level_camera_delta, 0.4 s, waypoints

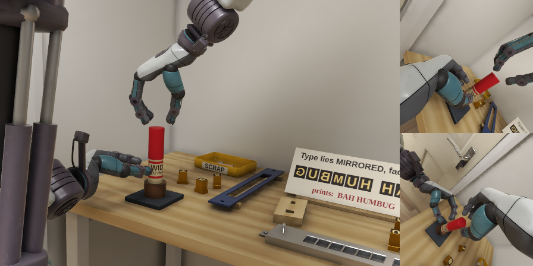R -86 163 970, 3 98 22, -97 -2 23, 33, tips 19 31 153, 35 85 154, 8 84 154. L -126 281 952, 82 17 54, 55 -1 -84, 34, tips 21 -31 153, 29 -85 154, 6 -86 154. Base. Camera 366, 1 20 98, 100 -5 0

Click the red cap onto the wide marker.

R558445456511498510530t503484500i499517500m501518501 L450467466500500500529t500516500i500484500m500484500 B500500500
